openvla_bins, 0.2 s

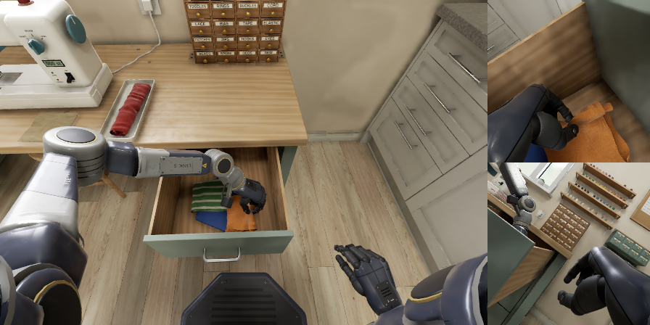R 241 230 541, -25 -20 95, -22 -94 -25, 6, tips 16 32 124, 16 61 125, 6 43 75, -10 40 66, -21 39 59. L 25 163 723, -9 71 70, -99 -4 -9, 0, tips 17 -38 123, 17 -54 124, 7 -45 63, -10 -43 56, -22 -42 51. Base. Head 0 55. Camera 745, 0 -57 -82

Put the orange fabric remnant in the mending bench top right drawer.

128 128 128 128 128 128 16 128 128 128 128 128 128 128 128 128 128 128 128 128 128 128 131 129 131 129 129 127 0 128 128 128 128 128 128 128 128 128 128 128 128 128 128 128 128 128 128 128 128
